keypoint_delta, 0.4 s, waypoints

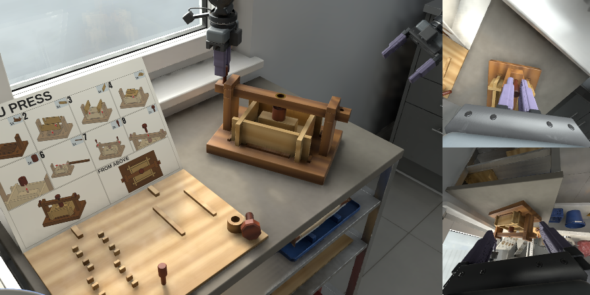R 491 557 1122, -71 66 -22, 52 29 -80, 94. L 11 556 1083, 0 100 0, 40 0 92, 15. Base. Camera 756, 1 60 80, 100 -2 0

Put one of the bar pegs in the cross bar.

L500524500494499486506499513 B500500500
